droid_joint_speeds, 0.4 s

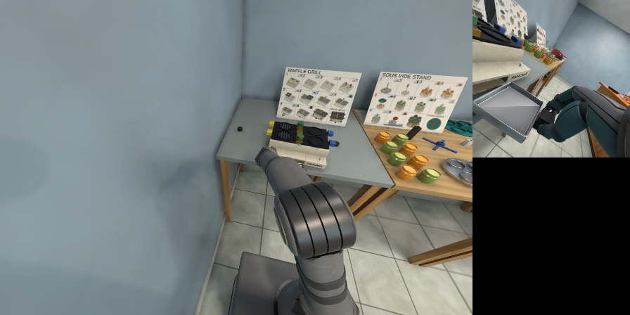R joints -62 21 -42 111 -40 66 137, 458 14 35, 26 -20 -94, -3 -98 20, 19, tips 12 21 104, 21 53 106, 5 53 105. Torso joints 449. Base. Camera 19 176 563, 69 15 -71, 21 -98 0

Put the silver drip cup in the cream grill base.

[0.10, 0.10, 0.02, -0.13, 0.08, -0.02, -0.09, 0.95, 0.000, 0.000, 0.000, 0.000, 0.000, 0.000, 0.000, 0.000, 0.000, 0.000, 0.000, 0.000, 0.000]
